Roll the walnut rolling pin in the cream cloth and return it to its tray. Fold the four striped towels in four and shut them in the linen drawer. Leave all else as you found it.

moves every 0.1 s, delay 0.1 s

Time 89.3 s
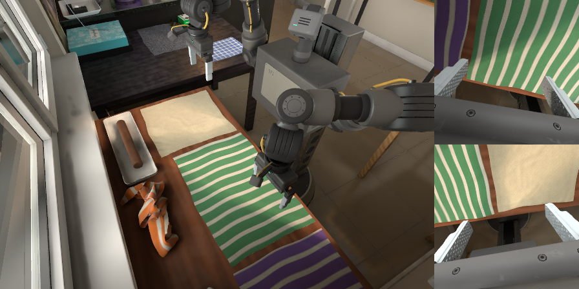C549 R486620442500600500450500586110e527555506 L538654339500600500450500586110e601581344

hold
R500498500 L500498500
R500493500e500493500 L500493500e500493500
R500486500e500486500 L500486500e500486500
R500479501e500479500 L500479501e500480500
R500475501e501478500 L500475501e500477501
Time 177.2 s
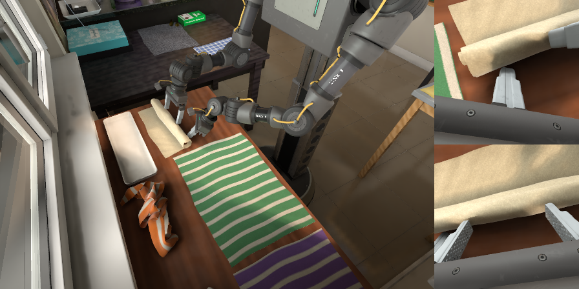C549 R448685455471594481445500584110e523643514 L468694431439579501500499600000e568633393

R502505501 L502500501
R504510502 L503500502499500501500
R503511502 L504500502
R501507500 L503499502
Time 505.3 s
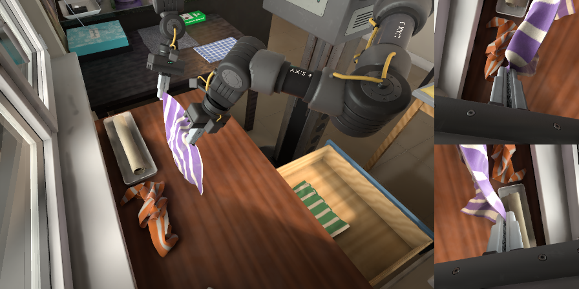C549 R453624411476584451421454459002e456534497 L480625362449586496574546548002e567566332

R494484495499500503500e502488498 L493483493499504503500
R496486496499500503500e502489498 L494485494499504503500
R496488497499501503500 L494486495499504503500
R496489497 L495488496499503502500
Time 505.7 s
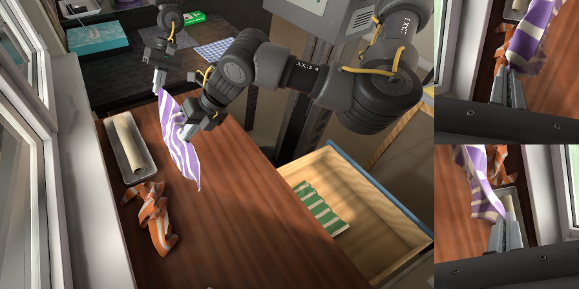C549 R451618409473582450423450460002e457529496 L478618360445584498575550543002e568563331

R496491497499500502500 L496490497499503502500
R497494498499500502500 L498493498499503502500
R499496499499500502500 L499496499
L499498499500501501500
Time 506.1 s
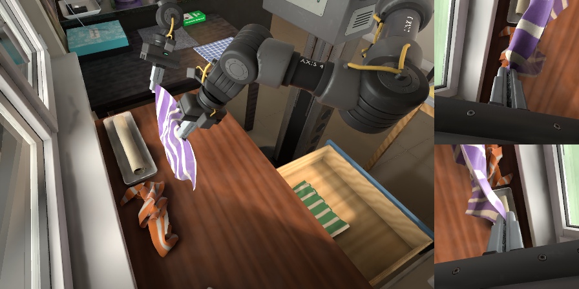C549 R450615408470581449424448461002e457527496 L476614358443582499575553539002e569561330

R500499500500500501500
hold
hold
hold
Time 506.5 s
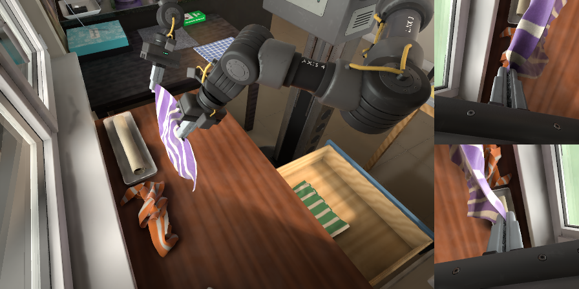C549 R450614408469581449425447461002e457527496 L476614358443582499575553539002e569561330

hold
hold
hold
hold
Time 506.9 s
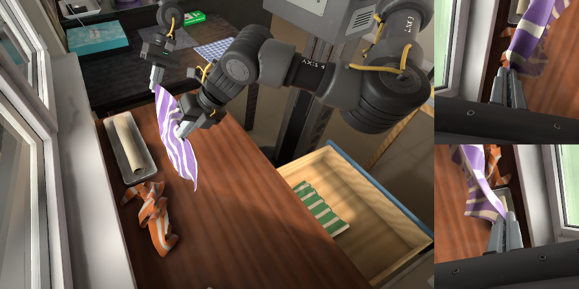C549 R450614408469581449425447461002e457527496 L476614358443582499575553539002e569561330

hold
R498499500 L499499499
R495499499499499500500 L496499498500500501500
R490499499498499501500 L493499495500500502500
